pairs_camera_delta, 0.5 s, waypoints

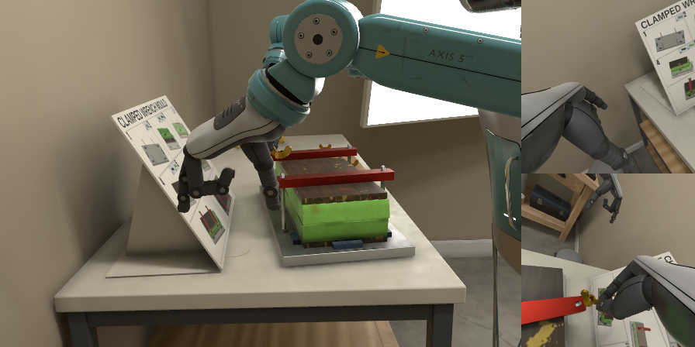R 18 -54 840, 5 97 24, -61 22 -76, 0, tips 15 38 124, 17 51 125, 7 45 63. L -38 33 543, 4 83 56, 100 -3 -2, 62, tips 15 5 124, 15 -99 125, 6 -43 74. Base. Camera 1136, -5 -97 -24

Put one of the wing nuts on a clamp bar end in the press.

R: position x=+0 y=+0 z=+0 rotation rx=-0.1 ry=+0.0 rz=+0.0 thumb thumb_x=+5 thumb_y=+20 thumb_z=-8 index index_x=+3 index_y=-20 index_z=-10 middle middle_x=+0 middle_y=+0 middle_z=+0 | L: position x=+0 y=+0 z=+1 rotation rx=-0.1 ry=+0.0 rz=+0.0 grip=-1 thumb thumb_x=+0 thumb_y=+0 thumb_z=+0 index index_x=+0 index_y=+0 index_z=+0 middle middle_x=+0 middle_y=+0 middle_z=+0 | base forward=+8 left=-33 turn_left=+3.4
